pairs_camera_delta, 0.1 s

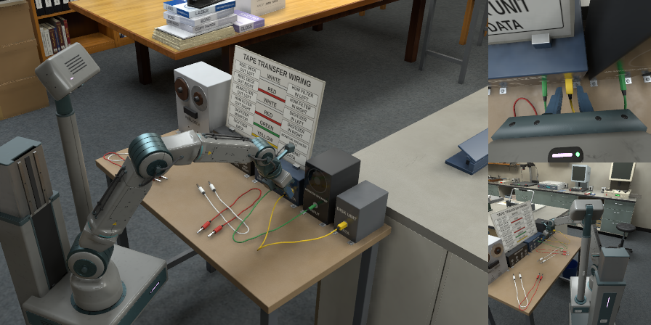R 136 96 1794, 39 57 72, 64 39 -66, 28. Base. Camera 1086, -1 -85 -53

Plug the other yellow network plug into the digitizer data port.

position x=+0 y=+0 z=-1 rotation rx=-0.1 ry=-0.1 rz=+0.0 grip=+1 | base forward=+0 left=+0 turn_left=+0.0
